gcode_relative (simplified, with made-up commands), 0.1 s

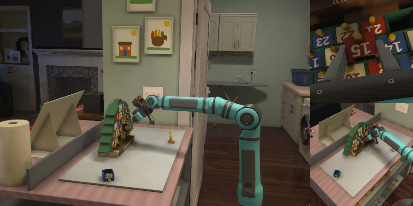R 793 -62 144, 70 8 -71, -12 99 0, 50. Base. Camera 71 1576 638, 31 -93 -19, -95 -32 2

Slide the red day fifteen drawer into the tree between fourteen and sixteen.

G91 G1 X0.9 Y0.1 Z0.4 A0.0 B0.0 C0.0 S43.8
